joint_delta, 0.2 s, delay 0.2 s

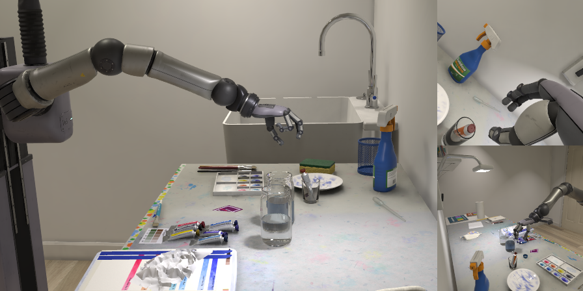R joints 117 8 23 57 79 18 -93, 760 -117 932, 41 2 -91, 91 -12 40, 35, tips 12 16 105, 20 63 105, 6 63 105, -8 34 55. Torso joints 680. Camera 780 -1536 1265, -14 96 -24, 99 13 -4

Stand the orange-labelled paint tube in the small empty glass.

R602526489635436519581499t500500500i500500500m500500500r500500500
